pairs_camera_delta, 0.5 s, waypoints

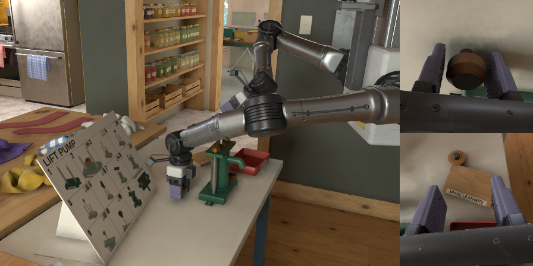R 106 -97 1488, -75 46 48, 37 -30 88, 57. L -65 190 1262, -3 94 33, 38 -30 88, 49. Base. Camera 617, 3 -94 -33

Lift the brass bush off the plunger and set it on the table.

R: position x=+0 y=+0 z=+0 | L: position x=+1 y=-30 z=-11 rotation rx=+0.0 ry=+0.0 rz=+0.1 grip=+8 | base forward=+0 left=+0 turn_left=+0.0
